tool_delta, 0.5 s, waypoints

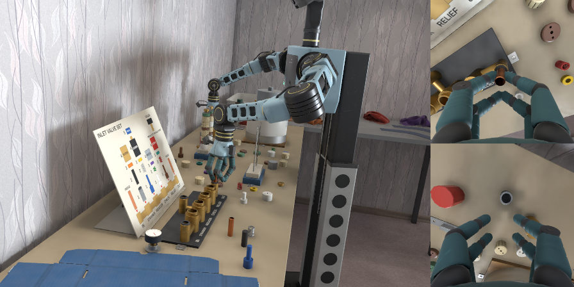R 14 473 2165, 0 100 0, -13 0 99, 36, tips 19 -26 131, 19 26 131, -19 26 131, -19 -26 131. L 49 468 1337, -3 100 -1, 68 3 73, 7, tips 19 9 128, 19 -14 130, -19 -4 125, -19 4 126. Base. Camera 1348, 2 25 97, 100 -7 0

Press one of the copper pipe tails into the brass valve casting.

R508503507500500500501t500500499i500500500m500500500r500500500 L499498497500500500513t500508501i500492500m500483503r500517503 B500500500
